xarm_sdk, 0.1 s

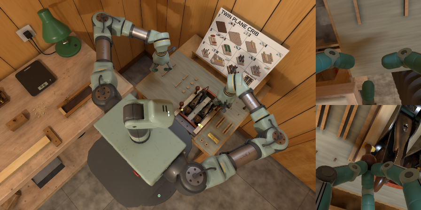R 498 -101 137, 0 0 -100, 6 100 0, 4, tips 0 -10 145, 7 9 145, -7 3 144. L 427 287 150, 0 0 -100, 34 -94 0, 40, tips 0 28 133, 24 -14 132, -24 -14 133. Base. Camera -53 -159 1153, 28 27 -92, 70 -72 0
right.set_servo_cartesian([497.9, -101.4, 137.0, 180.0, -0.2, 176.3])
right.set_gripper_position(23)
right.move_thumb(0.0, -10.2, 145.3)
right.move_index(6.7, 9.4, 145.0)
right.move_middle(-7.3, 3.2, 143.9)
left.set_servo_cartesian([427.0, 287.1, 150.3, 180.0, 0.2, 20.1])
left.set_gripper_position(239)
left.move_thumb(0.0, 27.7, 132.9)
left.move_index(24.4, -13.9, 132.4)
left.move_middle(-24.4, -14.3, 132.6)
base.move(0.0, 0.0, 0.0)

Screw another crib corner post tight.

right.set_servo_cartesian([497.4, -102.1, 136.9, 180.0, -0.3, 207.3])
right.set_gripper_position(45)
right.move_thumb(0.0, -13.6, 146.7)
right.move_index(6.7, 7.4, 144.7)
right.move_middle(-11.4, 6.2, 146.4)
left.set_servo_cartesian([427.1, 287.0, 150.3, 180.0, 0.2, 20.1])
left.move_thumb(0.0, 27.6, 132.9)
left.move_index(23.9, -13.5, 132.3)
left.move_middle(-23.8, -13.8, 132.5)
